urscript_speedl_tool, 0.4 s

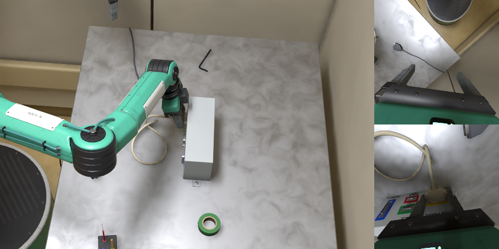R 61 1521 1105, 29 96 -1, 4 0 100, 54. L -181 1348 1395, 0 100 0, -52 0 85, 110. Camera 1583, 4 82 58, 100 -5 0

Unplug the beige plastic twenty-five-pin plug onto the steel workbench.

speedl(in_tool([0.045, 0.001, -0.016, 0.00, 0.00, 0.00]), a=5) # right
rq_move(153) # right
speedl(in_tool([0.000, -0.001, 0.000, 0.00, 0.00, 0.00]), a=5) # left
rq_move(0) # left
